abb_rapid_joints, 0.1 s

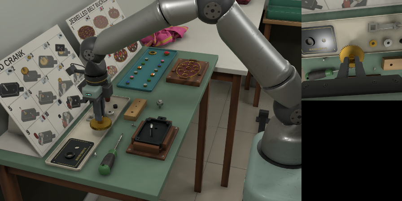R joints -14 35 -6 85 4 60 5, 610 97 81, 0 0 -100, 2 -100 0, 14. Torso joints 463. Camera 129 976 729, 28 -81 -52, -95 -32 -1
MoveAbsJ [-14.0,35.1,-6.4,85.5,4.5,59.7,5.3], vmax, fine, tool0;
g_MoveTo 13.7;
Set_torso [463.4];

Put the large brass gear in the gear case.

MoveAbsJ [-15.4,27.1,-6.6,95.4,3.7,58.0,6.3], vmax, fine, tool0;
g_MoveTo 0.0;
